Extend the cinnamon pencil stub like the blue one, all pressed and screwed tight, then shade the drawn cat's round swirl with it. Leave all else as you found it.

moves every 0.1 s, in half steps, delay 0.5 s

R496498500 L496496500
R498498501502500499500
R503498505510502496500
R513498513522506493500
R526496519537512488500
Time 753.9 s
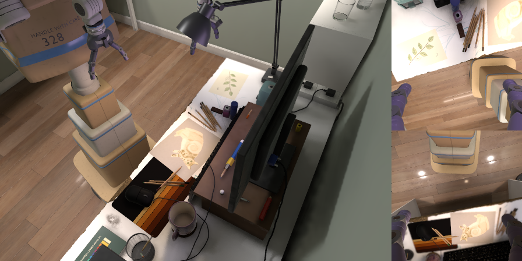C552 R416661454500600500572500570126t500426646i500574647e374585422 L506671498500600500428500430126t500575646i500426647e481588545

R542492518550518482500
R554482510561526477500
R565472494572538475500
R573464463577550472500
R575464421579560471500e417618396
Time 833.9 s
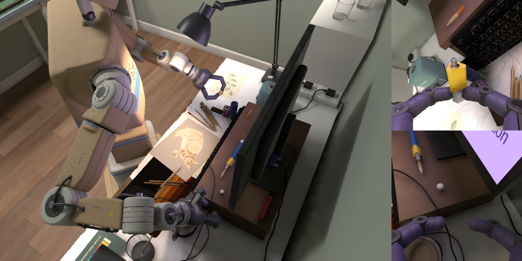C552 R506705331556575536559495419028t500478630i500522630e414659319 L524716469578559480440562450009t500514630i500488631e429697526

R556536483514486477500e576508504
R552538493514488474500e571508507
R543532501513490475500
R535524506512492478500
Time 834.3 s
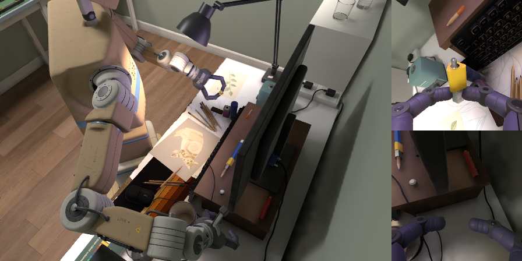C552 R516702316547578541566500425028t500478630i500522630e433646310 L524716469578559480440562450009t500514630i500488631e429697526

R529518512513492482500
R524512515510494486500
R521508518511494491500
R517506520512494492500
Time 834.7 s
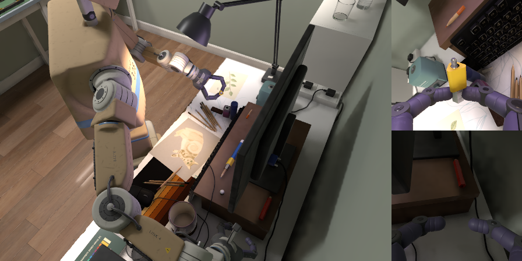C552 R529710314553566554574496432028t500478630i500522630e449647310 L524716469578559480440562450009t500514630i500488631e429697526

R518500521510494494500
R515500524510494496500
R513496525510494496500
R514494526511492498500
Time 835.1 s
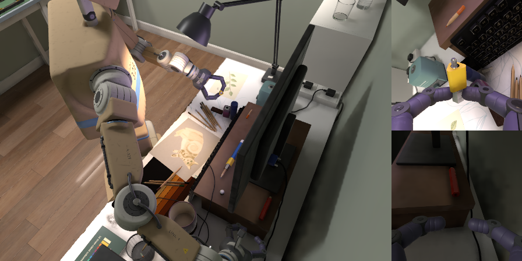C552 R535713316556554562577493436028t500478630i500522630e458648312 L524716469578559480440562450009t500514630i500488631e429697526

R513494527511492498500
R514492529511494498500
R512492526509494499500
R507492522507494500500
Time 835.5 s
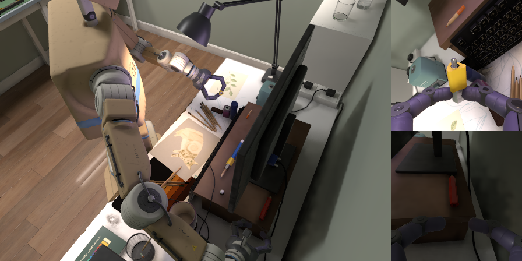C552 R540714320555547569580495440028t500478630i500522630e463649314 L524716469578559480440562450009t500514630i500488631e429697526

R501492513
hold
R495496503
hold
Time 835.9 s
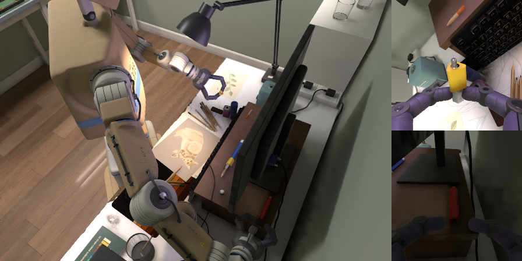C552 R544713326552541575583499444028t500478630i500522630e468652317 L524716469578559480440562450009t500514630i500488631e429697526

hold
hold
hold
R494494506
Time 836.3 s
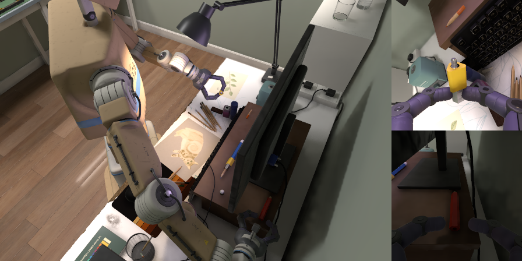C552 R545713327550539577584500446028t500478630i500522630e470654319 L524716469578559480440562450009t500514630i500488631e429697526

hold
Lt500479485i500534466
R495494503
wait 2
R505504523498498501500
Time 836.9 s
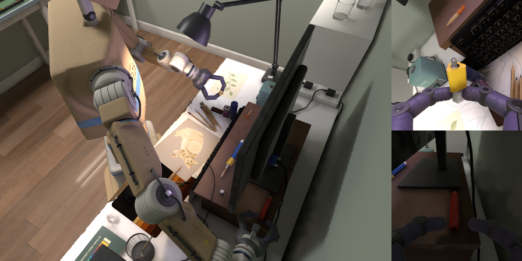C552 R545713328550539577584500446028t500478630i500522630e470654319 L524716469578559480440562450009t500514630i500488631e429697526

R514514544497496502500
R515516542
R507514526
R500506512
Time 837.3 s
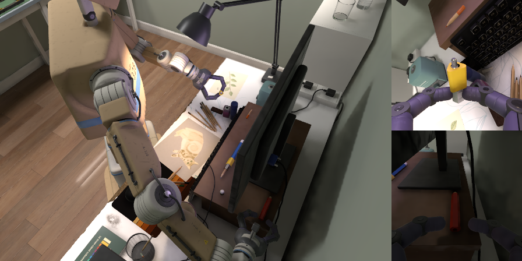C552 R545712328550539577584500446028t500478630i500522630e470653318 L524716469578559480440562450009t500514630i500488631e429697526

hold
hold
hold
R497496502
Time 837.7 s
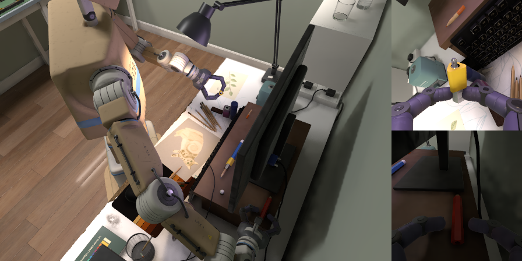C552 R548715334548540578585500447028t500478630i500522630e472654319 L524716469578559480440562450009t500514630i500488631e429697526

R497500502
R495502503
R495502503
R495502503
R495494503
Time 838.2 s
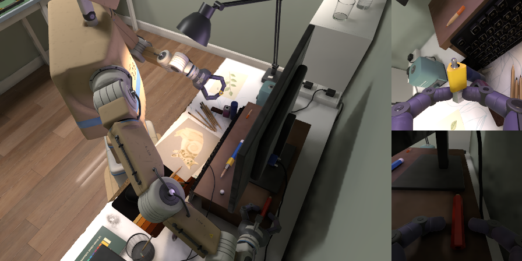C552 R548717335548540578585500447028t500478630i500522630e472655320 L524716469578559480440562450009t500514630i500488631e429697526

Ri500499500
hold
hold
hold
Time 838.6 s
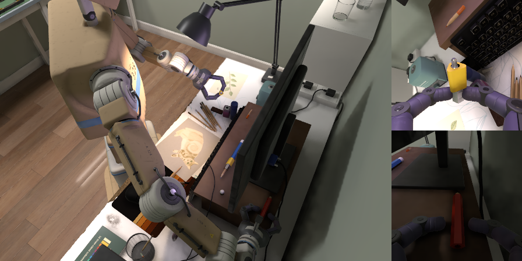C552 R548718335548540578585500447028t500478630i500522630e473656320 L524716469578559480440562450009t500514630i500488631e429697526

hold
Rt500505500i500495500
R497496502500498500500
Ri500495500
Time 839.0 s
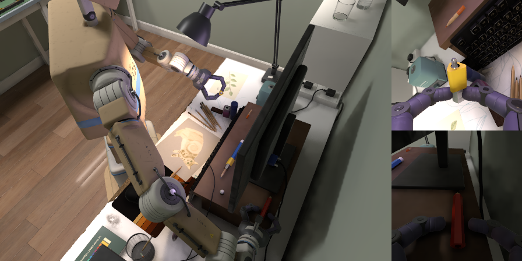C552 R548717335548541578585500447027t500478630i500522630e472655320 L524716469578559480440562450009t500514630i500488631e429697526

Rt500503500i500495500
R495496503i500495500
Rt500503500i500495500
Rt500499500i500499500
Rt500502498i500496497
Rt500504497i500492495
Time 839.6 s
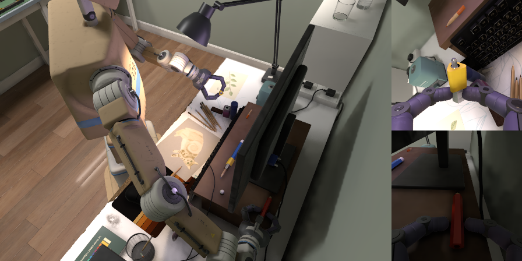C552 R549717335547540578585500448018t500482630i500517630e473656321 L524716469578559480440562450009t500514630i500488631e429697526

Rt500506496i500490494
Rt500504498i500494497
Rt500504499i500495498
hold
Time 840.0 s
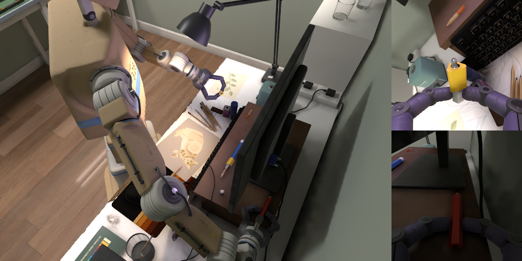C552 R548717335547541578585500448013t500484630i500514631e473656321 L524716469578559480440562450009t500514630i500488631e429697526

hold
hold
hold
hold
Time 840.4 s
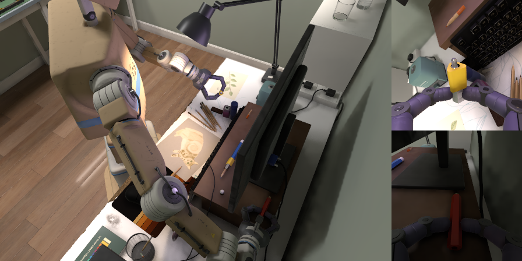C552 R549718335547541578585500448011t500484629i500512629e473656321 L524716469578559480440562450009t500514630i500488631e429697526

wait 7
R493490500
R491484496
R488482493501502497500
R490482492503506498500
R490486492507510496500
R490490492511514495500
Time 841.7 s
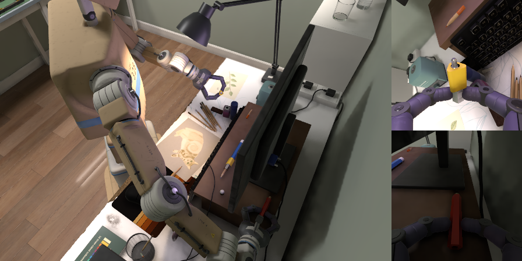C552 R548718335547541578585500448011t500485629i500512630e473656321 L524716469578559480440562450009t500514630i500488631e429697526

R490494492513518494500
R490494492513520494500
R489494490512520492500
R488494489513522491500
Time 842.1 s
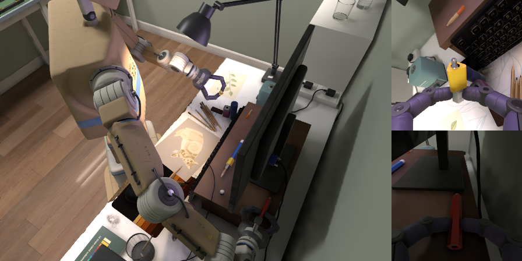C552 R548715333549539578584500446011t500485630i500512630e471654319 L524716469578559480440562450009t500514630i500488631e429697526

R486494490515528493500
R482494487516532492500
R474490486515538493500
R467490485512544497500t500504498i500493497
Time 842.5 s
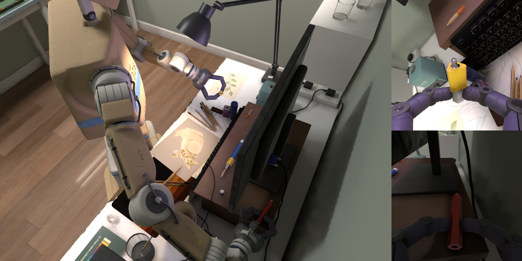C552 R547714331559532574578502437011t500485630i500512630e464658317 L524716469578559480440562450009t500514630i500488631e429697526

R460488490504544502500t500505497i500492496e381524514
R456488495497542507500t500506497i500490495
R452486502491538513500t500503498i500494497
R449486509487534518500t500504498i500493497e408498528
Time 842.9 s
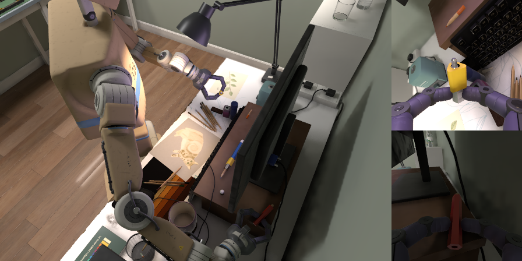C552 R545714328573522565565506424011t500485630i500512630e452664317 L524716469578559480440562450009t500514630i500488631e429697526

R446488516482530521500i500494497e417502534
R444488524481526522500e425512543
R441488538481520522500e434518549
R440486555482514521500e441524557
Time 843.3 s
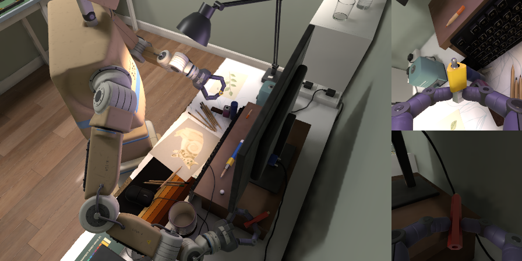C552 R538713325589521540539509408011t500485629i500512630e428669319 L523716469578559480440562450009t500514630i500488631e429697526

R454484577489500509500e459538562
R473482598497488499500i500493496e477542557
R492486607506478494500t500506497i500491495e498532534
R507486612510472494500i500490495e515522512
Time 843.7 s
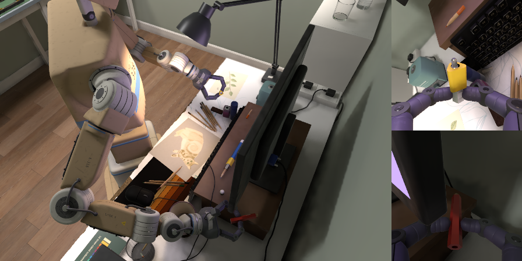C552 R527712326591537516517503401011t500485629i500512630e410670326 L524716469578559480440562450009t500514630i500488631e429697526

R520488609511474495500t500507497i500489494
R526490607509476499500t500506497i500490495
R533492607507480500500t500505498i500491496
R537496607506482501500t500504498i500493496e567534493
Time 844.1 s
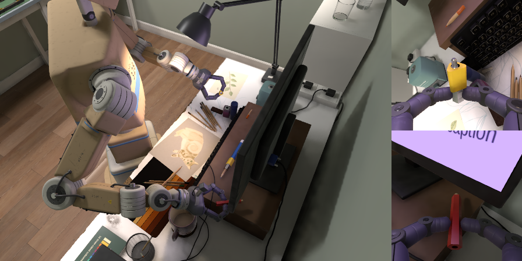C552 R518709341588546510514495401011t500485629i500512630e400677339 L524716469578559480440562450009t500514630i500488631e429697526

R541498605506486501500t500505497i500491495e573538503
R541500602503490501500t500506496i500490494
R543502601502492499500t500507496i500488493
R547504603t500508496i500487493
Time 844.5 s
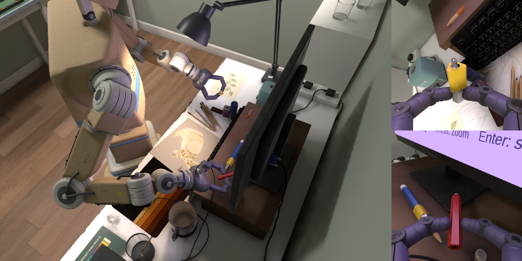C552 R521707364586542528531501405011t500485629i500512630e405682341 L524716469578559480440562450009t500514630i500488631e429697526

R549506602499498498500i500486492
R549508602496498498500t500510496i500485492
R549508602496500498500
R547508600496500498500
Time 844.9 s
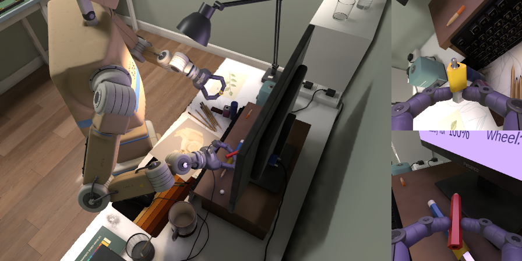C552 R530707386583541538540504408011t500485629i500512630e419691343 L524716469578559480440562450009t500514630i500488631e429697526

R537508581
R525506558496502498500
R512502530
R502498511
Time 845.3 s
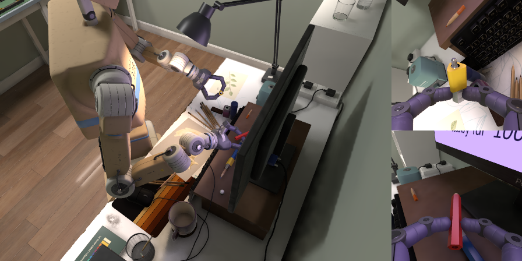C552 R540709407582541540542503409010t500485629i500512630e432702360 L524716469578559480440562450009t500514630i500488631e429697526

Rt500507496i500486492
Rt500504497i500491495
Rt500504498i500492496
Rt500504498
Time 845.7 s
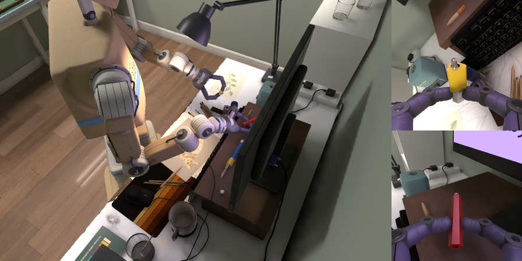C552 R549711424583540539542501409010t500486630i500512631e439705380 L524716469578559480440562450009t500514630i500488631e429696526

R499498498
R500500496
hold
R499498498
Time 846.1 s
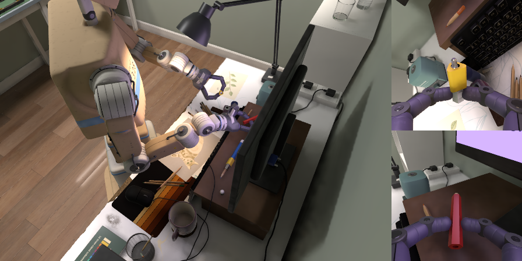C552 R549711426583540538542500409010t500485630i500512631e439706382 L524716469578559480440562450009t500514630i500488631e429697526

hold
hold
R498506501
R497516499
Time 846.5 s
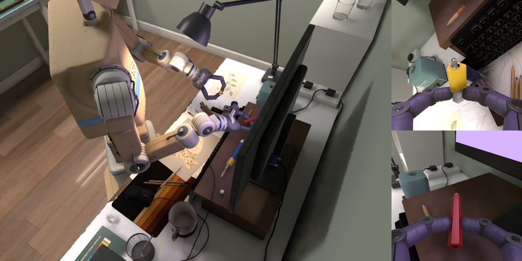C552 R550712425583540538542500409011t500485630i500512631e439706381 L524716469578559480440562450009t500514630i500488631e429697526

R497522499
R497520499
R498512501
hold
hold
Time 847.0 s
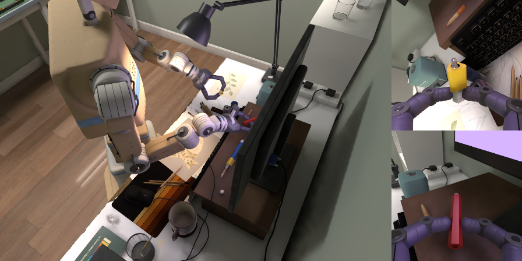C552 R550712425583540538542500409011t500485630i500512631e439706381 L524716469578559480440562450009t500514630i500488631e429697526

hold
hold
hold
R498496501
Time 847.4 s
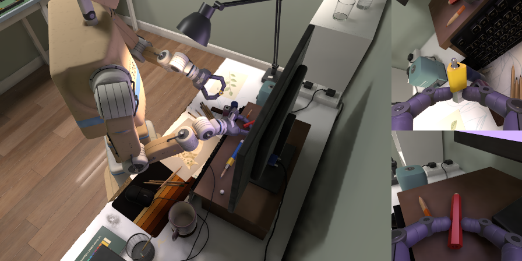C552 R550717425583540538542500409011t500485630i500512631e438706381 L524716469578559480440562450009t500514630i500488631e429697526

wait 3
R497498502
R497500502
R498502501
R498502501
R498496501
Ri500491495
hold
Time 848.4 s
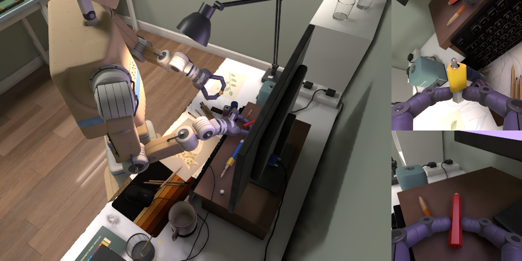C552 R550717425583540538542500409011t500485630i500512631e438706381 L524716469578559480440562450009t500514630i500488631e429697526

R497498499
hold
hold
hold
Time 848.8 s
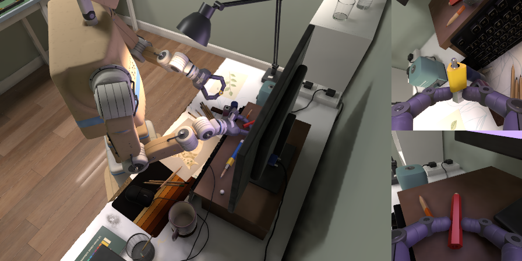C552 R550717425583540538542500409011t500485630i500512631e438705381 L524716469578559480440562450009t500514630i500488631e429697526

Rt500502499i500496498
Rt500499500i500501500
Rt500497500i500503500
Rt500496500i500504500
Rt500493500i500508500
Rt500494500i500506500
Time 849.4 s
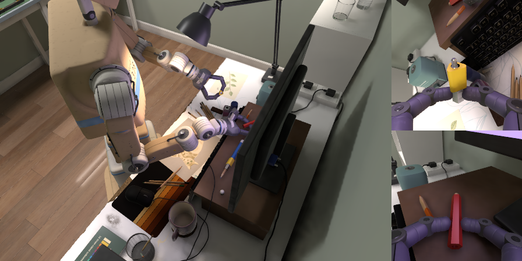C552 R550717425583540538542500409011t500485630i500512631e438705381 L524716469578559480440562450009t500514630i500488631e429697526

Rt500495500
hold
Rt500499500
hold
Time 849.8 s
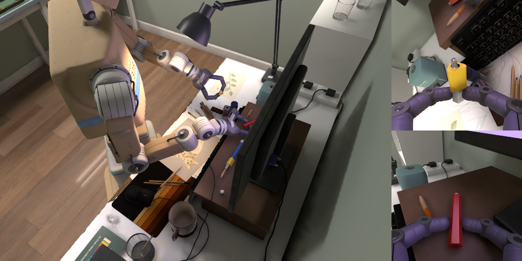C552 R550717425583540538542500409016t500482630i500515631e438705381 L524716469578559480440562450009t500514630i500488631e429697526

Rt500501500
hold
Rt500502500
R501492502496500509500
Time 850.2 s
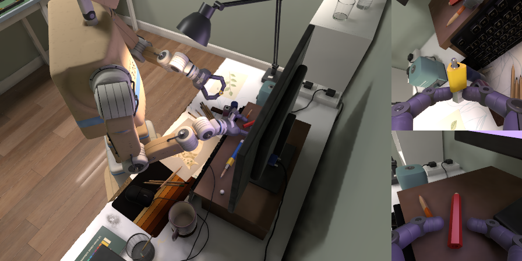C552 R550717425583540538542500409029t500475630i500521631e438705381 L524716469578559480440562450009t500514630i500488631e429697526

R505488504491500520500
R509486506484500534500t500502500
R512488507480500546500
R513490506477500553500
R514494507475500554500
R513496509474500557500
R510496508474502557500
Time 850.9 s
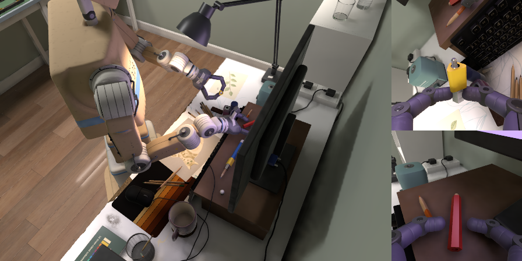C552 R550717425580547537542500409027t500477630i500521631e441706382 L524716469578559480440562450009t500514630i500488631e429697526

R510498508474500557500
R512498507473500555500
R510498505478500547500
R508498505483502537500
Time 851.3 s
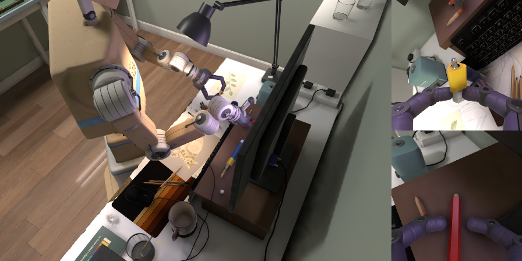C552 R553716427559576528542500409025t500479630i500521631e460701394 L524716469578559480440562450009t500514630i500488631e429696526

R502498503489500524500
hold
R497496499
hold
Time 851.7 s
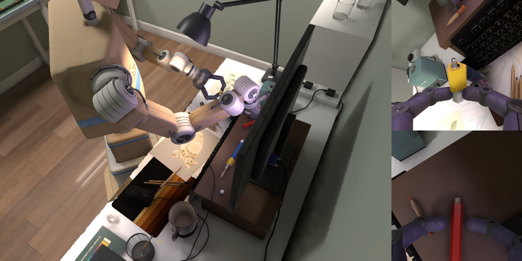C552 R555717428524596512542501409025t500479630i500521631e482688402 L524716469578559480440562450009t500514630i500488631e429696526

hold
R497500499
R496502500
R496504500
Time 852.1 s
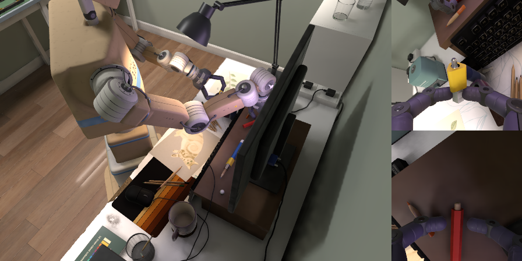C552 R556717429506600503541500409025t500479630i500521631e492679404 L524716469578559480440562450009t500514630i500488631e429696526

R496504500
R497504499
R498502501
R498502501
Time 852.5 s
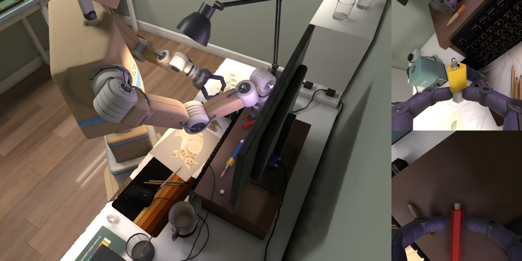C552 R556718429506600503541500409025t500479630i500521631e492679404 L524716469578559480440562450009t500514630i500488631e429696526

R497496499
R497496499
hold
hold
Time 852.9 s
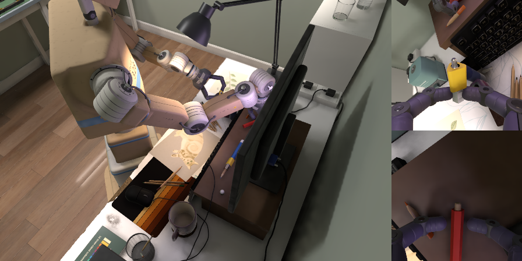C552 R556719429506600503541500409025t500479630i500521630e491680404 L524716469578559480440562450009t500514630i500488631e429697526

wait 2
Rt500504500i500495500
hold
Rt500504500i500495500
Rt500503500i500495500
Rt500503500i500495500
Rt500503500i500495500
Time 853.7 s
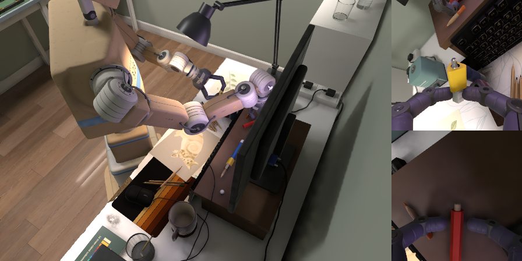C552 R556719429506600503541500409025t500479630i500521630e491680404 L524716469578559480440562450009t500514630i500488631e429697526

Rt500505496i500490494
Rt500514490i500478484
Rt500521483i500469472
Rt500520485i500470475
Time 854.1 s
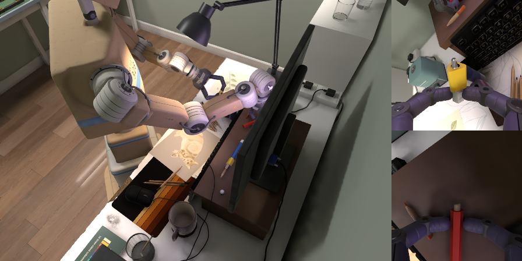C552 R556719429506600503541500409015t500484630i500515630e491680404 L524716469578559480440562450009t500514630i500488631e429697526

Rt500522485i500470477
hold
hold
Rt500521484i500469475
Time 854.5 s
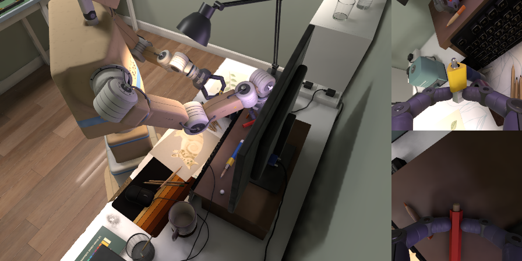C552 R556719429506600503541500409009t500486629i500511628e491680404 L524716469578559480440562450009t500514630i500488631e429697526

hold
hold
hold
hold
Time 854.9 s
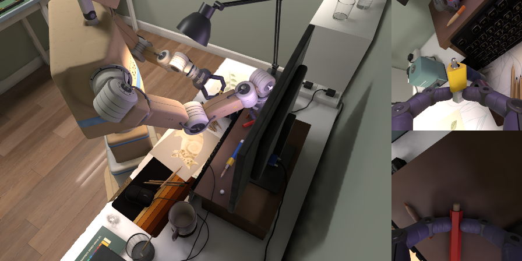C552 R556719429506600503541500409008t500487629i500511629e491680404 L524716469578559480440562450009t500514630i500488631e429696526

R497500499
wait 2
R497496499 L497494499e494502487
R497484499e502484496 L497482499e477500465
R497466499e502468492 L497466499e467490445
R497454499e505456492 L497456499e465478437
R494458499e504454495 L497460499e470472441
R497472499e505466497 L497472499e476480447
L498488501e483492459
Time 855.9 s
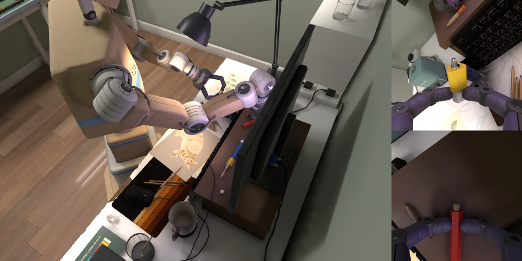C552 R556719429506600503541500409008t500487629i500511629e491679404 L524716469578559480440562450009t500514630i500488631e428697525

Le493502478
hold
hold
R496496500
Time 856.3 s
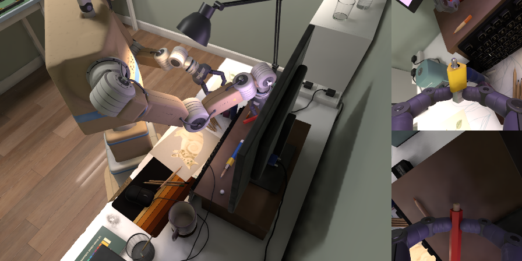C552 R556711428506600503541500409007t500487629i500511629e491673402 L524708469578559479440562450009t500514630i500488631e422693514

R497496502
R501494513502502489500 L502498499502502492500
R507488526505506475500 L509502499501506483500
R509482540512508459500 L512506504497514473500i500534465
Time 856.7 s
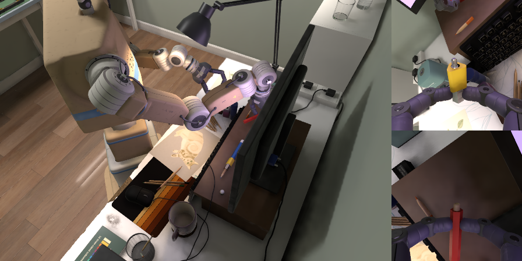C552 R556710428506600503541500409007t500488629i500511630e492671402 L524707469578559480440562450009t500514630i500488631e419693509

R510478546515506450500 L513506506491520468500
R506476543519504445500 L512506507486522466500
R503476534521502444500 L510504508479524471500
R493474523523498443500i500469472 L509502506474524474500
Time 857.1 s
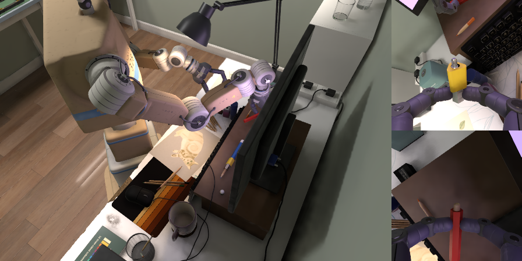C552 R556710430511599504540499409007t500488629i500511630e491671402 L524707469580556479442565451009t500514630i500488631e419693509

R486474516524494444500 L508500505473522477500
R479474508527490445500 L504500502478518481500
R475474502528488447500 L502500503484516486500
R469476496526488448500
